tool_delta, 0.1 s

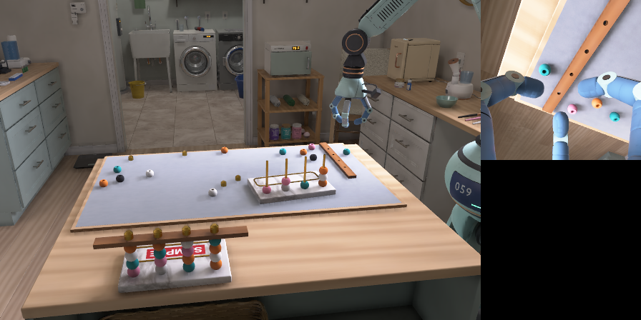R 329 394 1235, -2 100 -1, -99 -2 -10, 40, tips 0 -28 132, 24 14 133, -24 14 132. Base. Camera 516, 0 38 92, 100 1 0

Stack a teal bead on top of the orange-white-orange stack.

R477486539501499496501t500500500i501500500m499500500 B500500500
